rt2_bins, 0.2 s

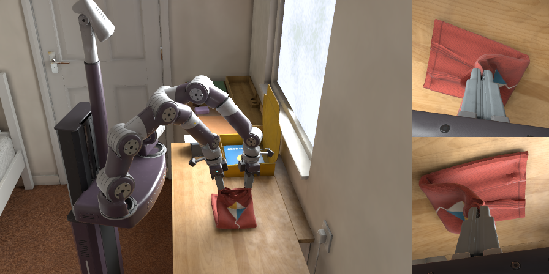R 377 108 139, 21 6 -98, -26 97 1, 2. L 488 137 141, -3 -1 -100, 43 -90 0, 3. Base. Camera 585 -1274 1209, -16 84 -51, 98 19 0

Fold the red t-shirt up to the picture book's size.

0 125 139 119 128 127 128 243 125 139 119 128 126 128 255 128 128 128
